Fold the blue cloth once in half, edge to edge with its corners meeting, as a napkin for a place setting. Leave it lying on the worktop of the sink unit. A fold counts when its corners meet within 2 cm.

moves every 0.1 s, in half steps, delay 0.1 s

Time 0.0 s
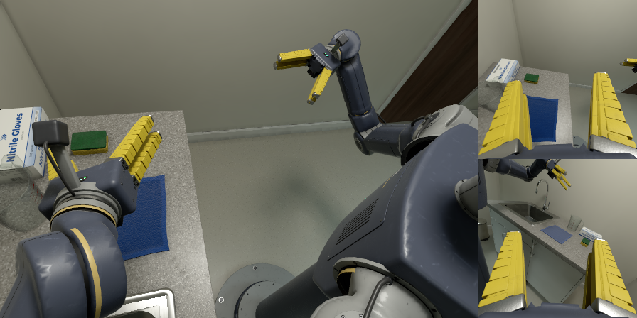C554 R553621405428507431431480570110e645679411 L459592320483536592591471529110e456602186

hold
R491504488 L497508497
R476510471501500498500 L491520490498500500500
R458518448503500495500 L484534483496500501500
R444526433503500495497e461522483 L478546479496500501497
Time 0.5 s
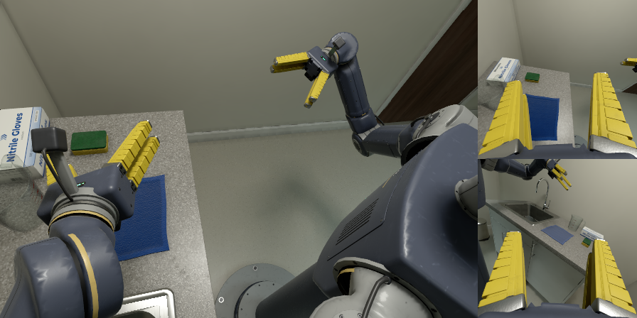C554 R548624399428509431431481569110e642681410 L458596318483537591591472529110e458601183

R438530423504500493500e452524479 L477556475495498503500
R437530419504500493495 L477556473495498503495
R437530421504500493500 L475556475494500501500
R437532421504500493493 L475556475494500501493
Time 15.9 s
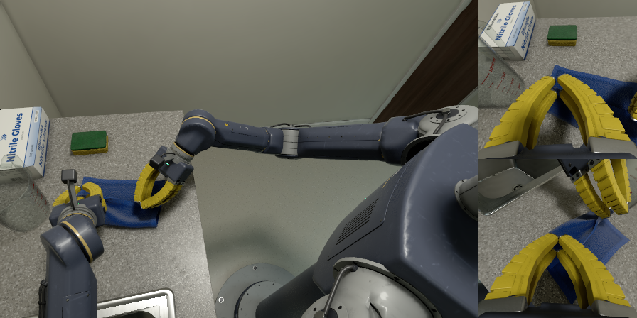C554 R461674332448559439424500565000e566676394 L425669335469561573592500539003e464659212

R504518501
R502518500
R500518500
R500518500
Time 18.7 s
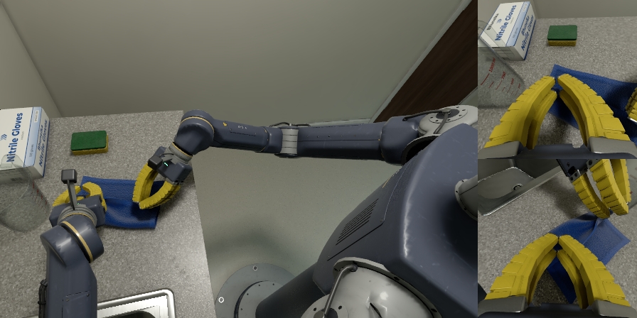C554 R460674331448559439424500565000e565675394 L425669335469561573592500539003e464659212

R509512496
R507518496
R504520499
R500520500
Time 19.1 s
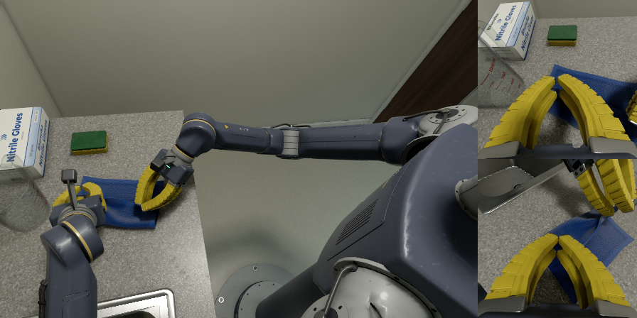C554 R461677331448559439424500565005e567676394 L425669335469561573592500539003e464659212

R500518500
R500514500
R500508500
R500504500
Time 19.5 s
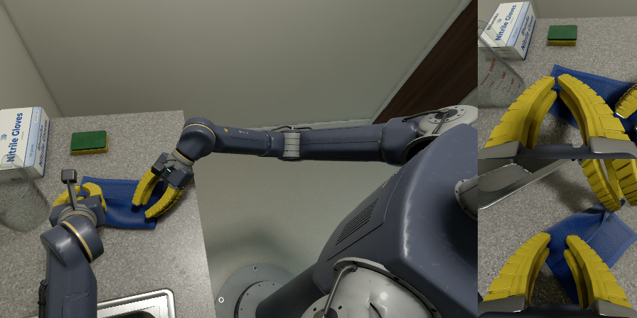C554 R461680331448559439424500565026e568677393 L425669335469561573592500539003e464659212

R500502500500500500490
R498502500500500500490
R498500500500500500490
R496500499
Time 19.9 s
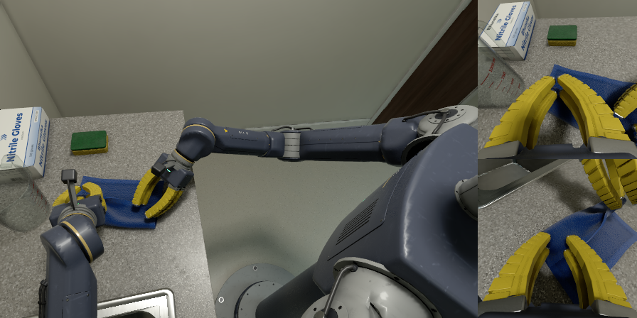C554 R461680331448559439424500565023e568677393 L425669335469561573592500539003e464659212

R496500499500500500490
R496500499500500500491
R496500501500500500493
R498500500500500500495
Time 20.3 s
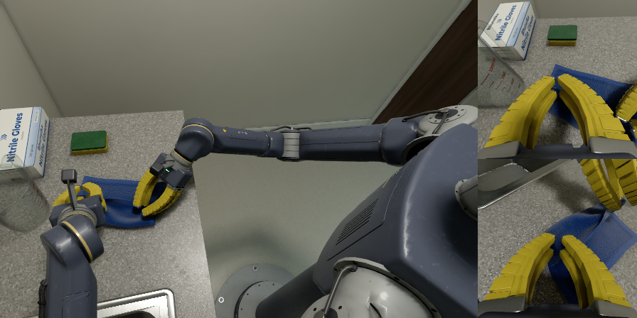C554 R460680331448559439424500565008e567677393 L425669335469561573592500539003e464659212

hold
hold
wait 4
R500496500
R500490500
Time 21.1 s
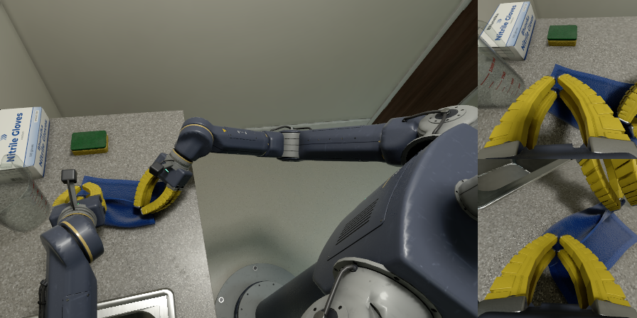C554 R460680331448559439424500565002e567677393 L425669335469561573592500539003e464659212

R498484500
R499480502
R499476504500500500495
R501478506
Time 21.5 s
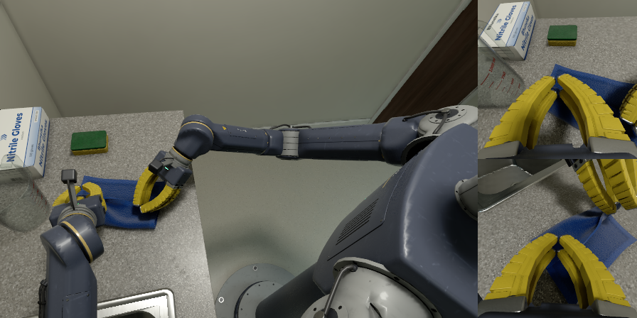C554 R460676331448559439424500565002e566675394 L425669335469561573592500539003e464659212

R501486504
hold
hold
R500500500500492500525
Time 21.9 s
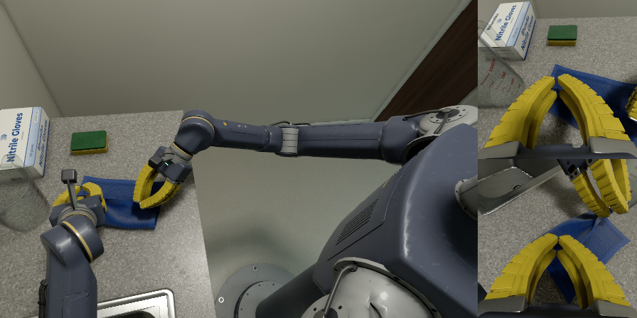C554 R460674332448559439424500565000e565674395 L425669335469561573592500539003e464659212

R502500500500482500500
R502502501500472500500
R502504501500466500500
R500502502500464500500
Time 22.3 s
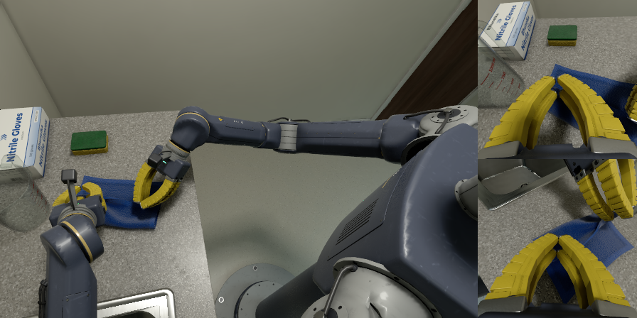C554 R461674332458559432415500553006e561669398 L425669335469561573592500539003e464659212

R502500500500464500500
R504502501500464500500
R502502501500464500500
R502502501500464500500
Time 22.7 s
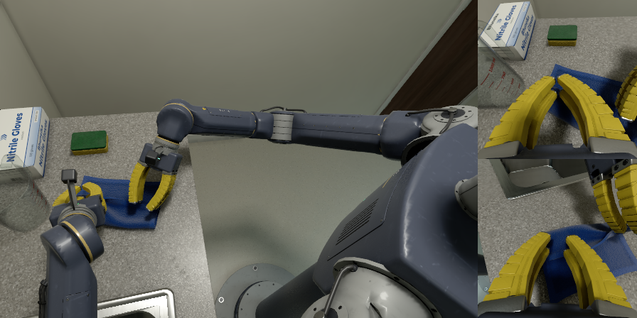C554 R461675332477559423404500528027e554660400 L425669335469561573592500539003e464659212

R502500501500464500500
R502500501500470500500
R500500502500478500500
R500500502500488500500
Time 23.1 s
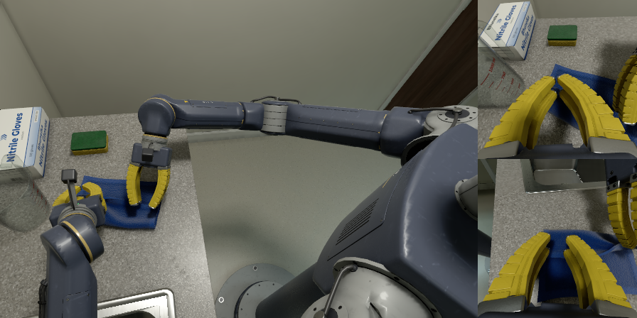C554 R462675332496559419400500505027e546652400 L425669335469561573592500539003e464659212

hold
hold
R502510500e502510493
R504522499
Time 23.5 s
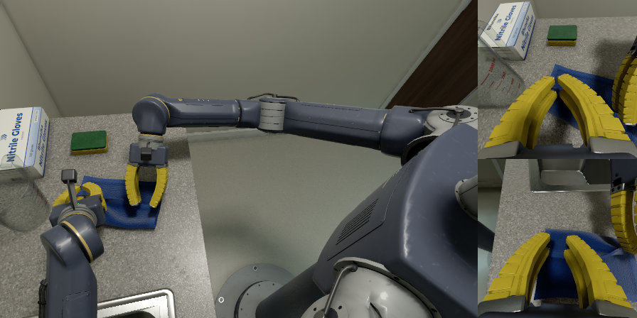C554 R462675333499559419400500501027e546651399 L425669335469561573592500539003e464659212

R504524499
R502518500
R500510500
R500506500
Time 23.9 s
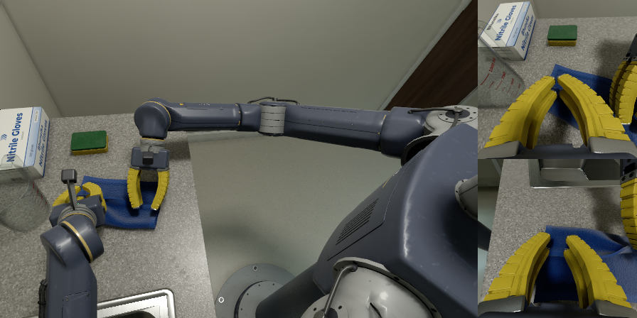C554 R462679332499559419400500502027e547653399 L425669335469561573592500539003e464659212

hold
R498502500502500500490
R496502501502500500490
R496500499500500500490
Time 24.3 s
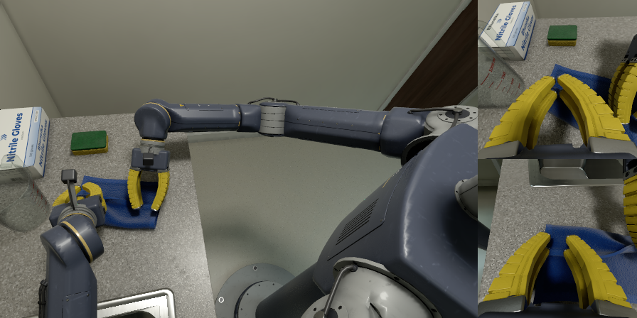C554 R462680332499559419400500501026e546653398 L425669335469561573592500539003e464659212

R494500499
R494500499500500500490
R494500499500500500491
R494500499500500500494
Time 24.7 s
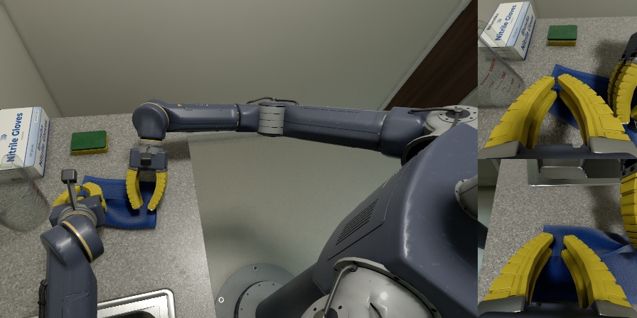C554 R461680332499559419400500501010e545652398 L425669335469561573592500539003e464659212

R496500501500500500495
hold
hold
hold
